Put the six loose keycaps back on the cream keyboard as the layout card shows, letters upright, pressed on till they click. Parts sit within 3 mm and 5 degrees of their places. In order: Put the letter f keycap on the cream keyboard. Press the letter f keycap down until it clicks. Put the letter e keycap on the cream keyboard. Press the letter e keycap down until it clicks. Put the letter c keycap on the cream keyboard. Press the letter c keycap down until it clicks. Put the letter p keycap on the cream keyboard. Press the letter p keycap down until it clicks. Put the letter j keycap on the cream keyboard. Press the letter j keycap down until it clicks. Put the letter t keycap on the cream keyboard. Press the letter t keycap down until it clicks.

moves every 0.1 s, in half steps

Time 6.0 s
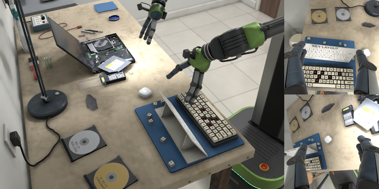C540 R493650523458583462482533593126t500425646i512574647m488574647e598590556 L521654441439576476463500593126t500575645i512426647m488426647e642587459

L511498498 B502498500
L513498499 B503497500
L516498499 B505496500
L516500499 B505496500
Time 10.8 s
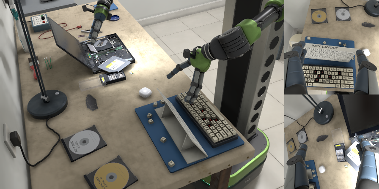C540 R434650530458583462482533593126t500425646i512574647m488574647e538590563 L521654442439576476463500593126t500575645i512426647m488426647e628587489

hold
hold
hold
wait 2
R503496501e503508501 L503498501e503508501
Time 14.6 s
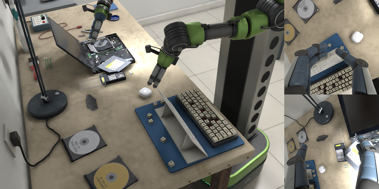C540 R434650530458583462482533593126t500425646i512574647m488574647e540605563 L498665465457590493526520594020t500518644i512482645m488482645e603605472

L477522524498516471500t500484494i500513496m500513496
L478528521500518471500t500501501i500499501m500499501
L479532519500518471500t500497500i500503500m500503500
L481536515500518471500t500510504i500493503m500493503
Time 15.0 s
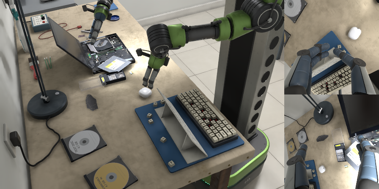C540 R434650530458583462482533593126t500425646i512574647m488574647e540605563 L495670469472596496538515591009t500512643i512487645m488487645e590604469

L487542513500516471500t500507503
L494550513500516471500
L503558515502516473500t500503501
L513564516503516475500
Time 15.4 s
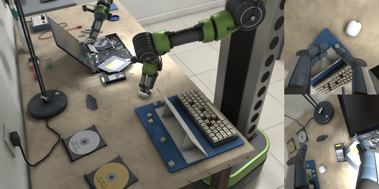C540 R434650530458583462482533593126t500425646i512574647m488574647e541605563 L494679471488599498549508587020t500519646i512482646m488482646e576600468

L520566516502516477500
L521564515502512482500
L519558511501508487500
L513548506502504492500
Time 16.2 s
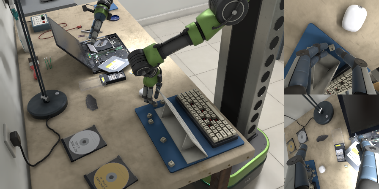C540 R434650530458583462482533593126t500425646i512574647m488574647e541605563 L497694474500600500556500583020t500519645i512482646m488482646e562594467

hold
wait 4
L504512500
L506524501498502501500
L506528501
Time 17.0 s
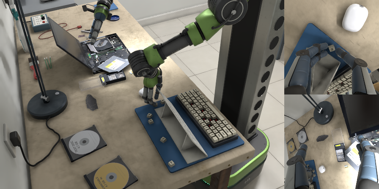C540 R434650530458583462482533593126t500425646i512574647m488574647e541605563 L498695474500600500556500583020t500519645i512482646m488482646e561593467

L503522501
L503514501
hold
hold
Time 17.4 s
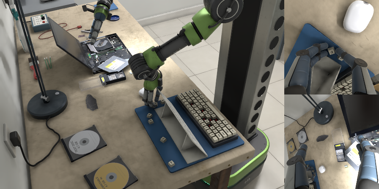C540 R434650530458583462482533593126t500425646i512574647m488574647e541605563 L498698474500600500557501582020t500519645i512482646m488482646e557592467

Lt500496500i500503500m500503500
Lt500495500i500504500m500504500
Li500504500m500504500
Lt500495500i500504500m500504500
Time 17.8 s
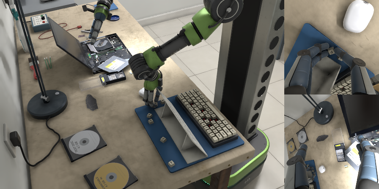C540 R434650530458583462482533593126t500425646i512574647m488574647e541605563 L498699474500600500557501582013t500515645i512485646m488485646e557592467

Lt500495500i500504500m500504500
Lt500495500i500504500m500504500
Lt500501500i500504500m500499500
Li500504500
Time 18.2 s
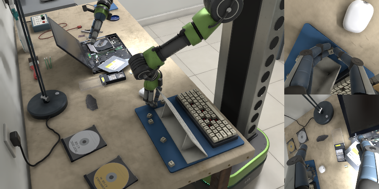C540 R434650530458583462482533593126t500425646i512574647m488574647e541605563 L498698474500600500557501582008t500512646i512490646m488486647e557592467

Li500504500
Li500505500
Lt500497499i500500499m500502500
Li500500499
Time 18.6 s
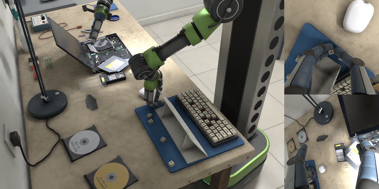C540 R434650530458583462482533593126t500425646i512574647m488574647e541605563 L498699474500600500557501582007t500514646i512494646m488486647e557592467

L502496499m500503499
L502492499
L502484499
L504474500
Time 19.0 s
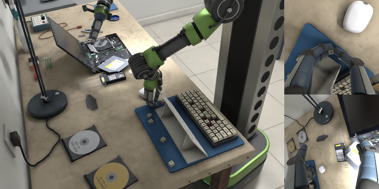C540 R434650530458583462482533593126t500425646i512574647m488574647e541605563 L498698474500600500557501582006t500512645i512493646m488486647e558592467

L504468500
L503474501
hold
hold
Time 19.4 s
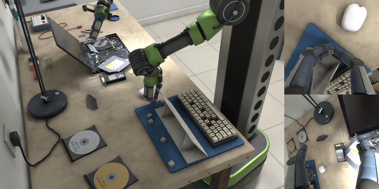C540 R434650530458583462482533593126t500425646i512574647m488574647e541605563 L498694474500600500557501582006t500512645i512493646m488486647e563594468

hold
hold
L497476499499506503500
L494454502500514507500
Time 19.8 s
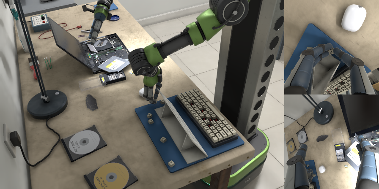C540 R434650530458583462482533593126t500425646i512574647m488574647e541605563 L497693474499600500557501582006t500512645i512493646m488486647e563595468

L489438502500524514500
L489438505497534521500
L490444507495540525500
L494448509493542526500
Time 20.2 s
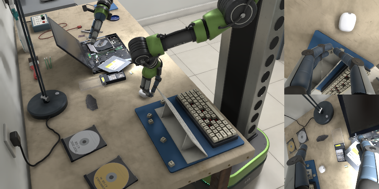C540 R434650530458583462482533593126t500425646i512574647m488574647e541605563 L495683474489599499569508571006t500512645i512493646m488486647e570598469

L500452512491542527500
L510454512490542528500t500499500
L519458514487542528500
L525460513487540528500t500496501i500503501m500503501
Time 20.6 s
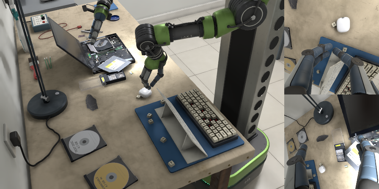C540 R434650530458583462482533593126t500425646i512574647m488574647e541605563 L495675477473596498582524552003t500511645i512493646m488488646e581602471

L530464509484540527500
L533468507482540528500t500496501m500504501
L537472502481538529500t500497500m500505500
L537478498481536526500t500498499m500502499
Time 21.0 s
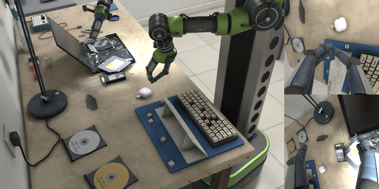C540 R434650530458583462482533593126t500425646i512574647m488574647e540605563 L500670478458591497586541529000t500507646i512496647m488492647e594604473

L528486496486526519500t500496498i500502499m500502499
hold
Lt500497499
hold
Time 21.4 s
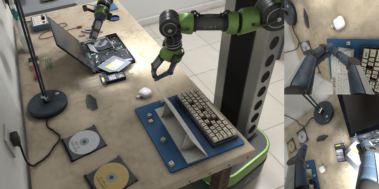C540 R434649530458583462482533593126t500425646i512574647m488574647e540605563 L503668477451587497585549517000t500505645i512496647m488494646e601605472

hold
L497498499507490503500t500499500
L494498499513480509500t500504500i500496500m500496500
L489500498520472513500t500511500i500490500m500491500
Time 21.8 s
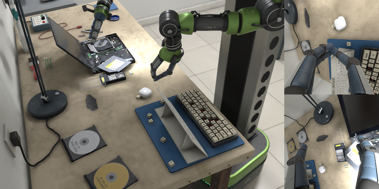C540 R434650530458583462482533593126t500425646i512574647m488574647e540605563 L502668477449586497584550522000t500506645i512495646m488493646e602605472

L489500498524466515500t500513500i500487500m500489500
L486500497528464513500t500511500
L484500498528462513500
L484502498529462512500
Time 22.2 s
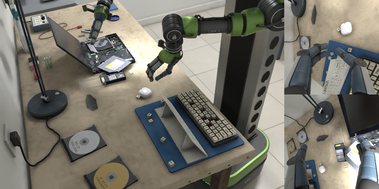C540 R434650530458583462482533593126t500425646i512574647m488574647e540605563 L499668477443582498573551545019t500519645i512483646m488483646e604605472

L484504498529462512500
L486504500531464511500
L486504500531464511500
L486504500532464508500
